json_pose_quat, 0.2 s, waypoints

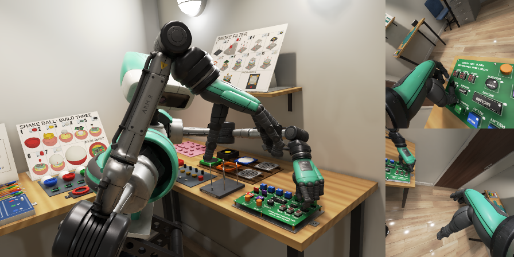R 299 -434 327, 0 -1 -100, 100 0 0, 96, tips 15 -12 123, 21 106 124, 4 106 125, -13 107 122, -28 104 102. L 547 -142 41, 0 -4 -100, 13 99 -4, 15, tips 18 -26 106, 17 -68 108, 6 -44 74, -10 -40 66, -21 -39 59. Base. Camera 190 -928 486, 5 98 -21, 99 -7 -9
{"right": {"position": [0.299, -0.434, 0.327], "rotation": [0.004, 0.707, 0.707, -0.004], "gripper": 0.096, "thumb": [0.015, -0.012, 0.123], "index": [0.021, 0.106, 0.124], "middle": [0.004, 0.106, 0.125], "ring": [-0.013, 0.107, 0.122], "little": [-0.028, 0.104, 0.102]}, "left": {"position": [0.547, -0.142, 0.041], "rotation": [0.001, -0.064, -0.998, 0.019], "gripper": 0.015, "thumb": [0.018, -0.026, 0.106], "index": [0.017, -0.068, 0.108], "middle": [0.006, -0.044, 0.074], "ring": [-0.010, -0.040, 0.066], "little": [-0.021, -0.039, 0.059]}, "base": [0.000, 0.000, 0.000]}

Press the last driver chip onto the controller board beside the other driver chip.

{"right": {"position": [0.299, -0.433, 0.327], "rotation": [0.000, 0.707, 0.707, 0.001]}, "left": {"position": [0.545, -0.139, 0.033], "rotation": [0.000, -0.053, -0.999, 0.015], "middle": [0.006, -0.043, 0.074]}}
